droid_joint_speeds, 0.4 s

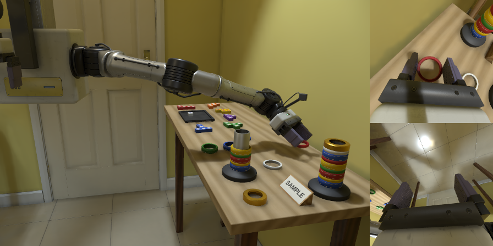R joints 108 5 -85 91 108 -96 88, 441 84 275, 0 0 -100, 0 -100 0, 94. L joints 87 50 113 60 141 61 -93, 285 940 64, 60 56 -57, 68 -73 0, 56. Torso joints 229. Base. Camera 1143 534 394, -95 3 -31, 3 100 1

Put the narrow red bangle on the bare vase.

[0.00, 0.00, 0.00, 0.00, 0.00, 0.00, 0.00, 0.00, 0.33, -0.53, -0.32, 0.79, -0.03, 0.42, -0.18, 0.46, 0.002, 0.000, 0.000, 0.000]
